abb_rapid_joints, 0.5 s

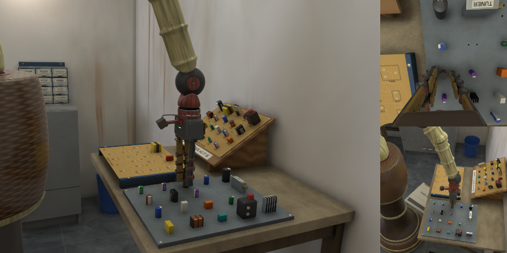R joints 30 38 43 79 0 20 -12, 506 -276 32, 0 0 -100, -30 -95 0, 29. Torso joints 413. Camera -152 -984 412, 67 71 -23, 73 -68 4
MoveAbsJ [30.2,37.5,43.3,78.9,-0.2,20.1,-12.3], vmax, fine, tool0;
g_MoveTo 29.0;
Set_torso [412.7];

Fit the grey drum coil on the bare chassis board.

MoveAbsJ [30.3,38.4,43.5,78.4,-0.1,19.6,-12.4], vmax, fine, tool0;
g_MoveTo 9.0;
